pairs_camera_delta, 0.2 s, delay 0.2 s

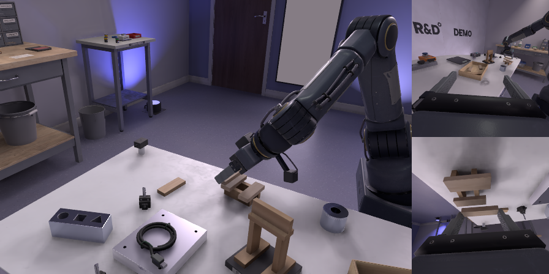R 63 85 787, -50 51 70, -64 32 -70, 79. L 768 130 496, -100 7 -6, -9 -43 90, 110. Base. Camera 493, 3 -90 -43

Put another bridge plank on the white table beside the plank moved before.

R: position x=-88 y=+19 z=+3 rotation rx=-0.4 ry=-0.4 rz=+0.0 grip=-6 | L: position x=-1 y=+0 z=+0 | base forward=+0 left=+0 turn_left=+0.0
